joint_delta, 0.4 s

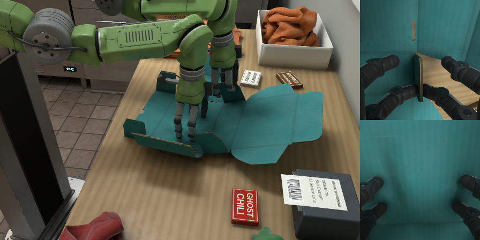R joints -22 4 51 38 37 -114 -28, 531 -19 17, 2 0 -100, 4 100 0, 91, tips 19 -51 146, 18 56 146, -18 49 147, -18 -52 147. L joints -14 11 43 48 30 -118 -40, 598 115 63, 15 13 -98, 2 99 14, 50, tips 19 33 147, 18 -33 147, -18 -7 140, -18 7 141. Torso joints 828. Base. Camera 709 -727 613, -22 75 -63, 96 28 0

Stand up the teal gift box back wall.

R502507485492496509493481t500500500i500490500m500505500r500499500 L488395569564526451535501t500500500i500500500m500512494r500488493 B500500500
